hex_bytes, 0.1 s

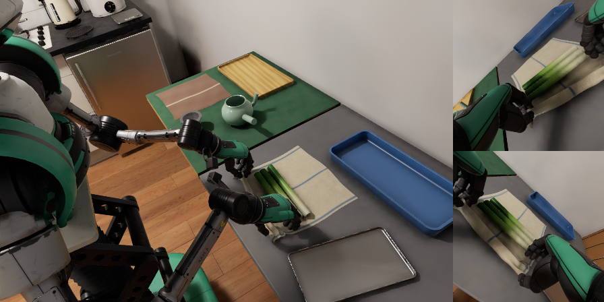R 5 660 438, 1 100 0, 85 -1 53, 38, tips 15 20 124, 21 73 125, 4 73 125, -13 74 122, -28 75 109. L -72 661 623, 0 100 0, -93 1 -37, 0, tips 15 -44 121, 21 -57 124, 4 -56 124, -12 -53 121, -27 -56 109. Base. Camera 692, -12 66 74, 98 17 0

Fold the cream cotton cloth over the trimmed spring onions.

8107F38018008008009B3800800800800800800800800800800800800800800800800800800800800800FE8800800800800800800800800800800800800800800800800800800
